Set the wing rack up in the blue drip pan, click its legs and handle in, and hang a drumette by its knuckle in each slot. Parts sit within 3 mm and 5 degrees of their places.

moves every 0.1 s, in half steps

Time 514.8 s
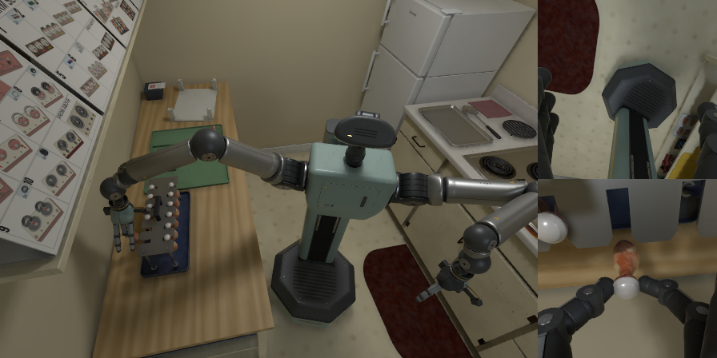C547 R371731400486599498516500401019t500480644i523588641m500516646r477589640e459639414 L652744345501600499406501466126t500576645i523426647m500426647r477426647e711663386

hold
hold
hold
hold
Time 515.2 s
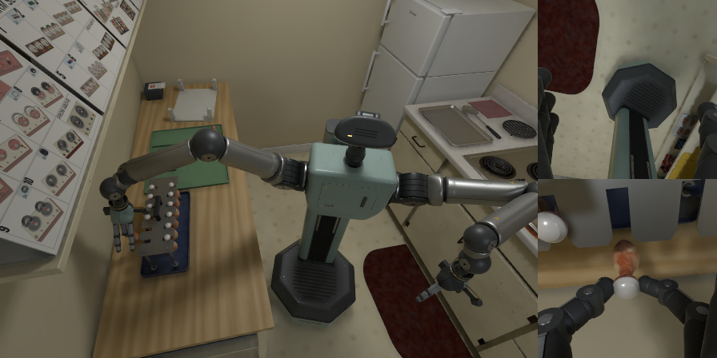C547 R371731400486599498516500401019t500480644i523588641m500516646r477589640e459639414 L652744345501600499406501466126t500576645i523426647m500426647r477426647e711663386

R503496502
hold
hold
hold
R510498503500498496500
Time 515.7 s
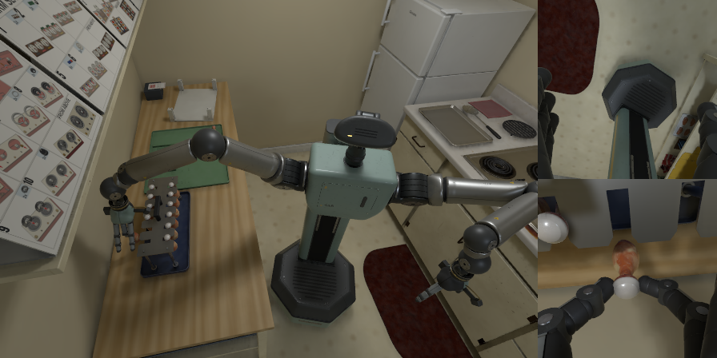C547 R371731400486599498516501401019t500480644i523588641m500516646r477589640e460639414 L652744345501600499406501466126t500576645i523426647m500426647r477426647e711663386

R522498506499498490500
R534500508498498487500
R547500511499498486500
R547498511499500490500
